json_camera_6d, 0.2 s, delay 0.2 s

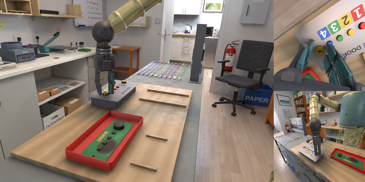R -135 -9 806, -3 94 34, 93 -11 37, 37. Camera 367, 3 -94 -34
{"arm": {"position": [-0.135, -0.009, 0.806], "rotation": [-0.379, -0.325, 0.867, 0.925, -0.105, 0.365], "gripper": 0.037}}

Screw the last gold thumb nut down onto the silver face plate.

{"arm": {"position": [-0.135, -0.008, 0.806], "rotation": [-0.950, -0.134, 0.282, 0.311, -0.318, 0.896], "gripper": 0.037}}
